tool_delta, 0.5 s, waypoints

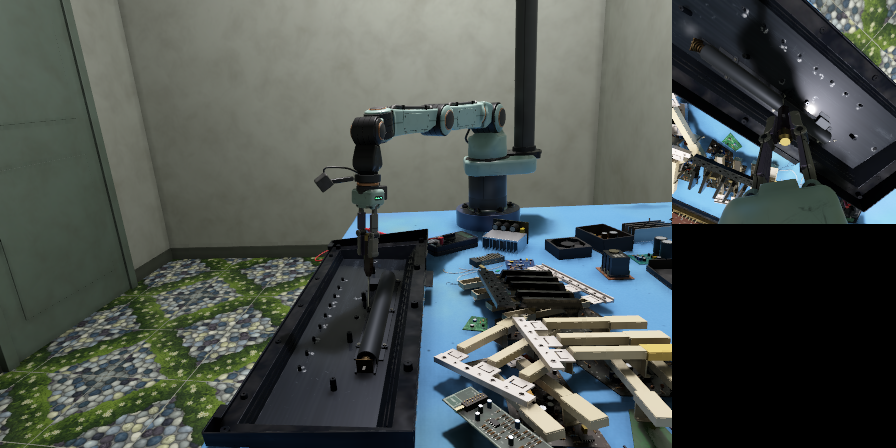R 31 265 754, -9 99 -11, -63 4 78, 14. Camera 391, -3 28 96, 100 10 0

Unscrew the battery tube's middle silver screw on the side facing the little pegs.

R500501493499500575486
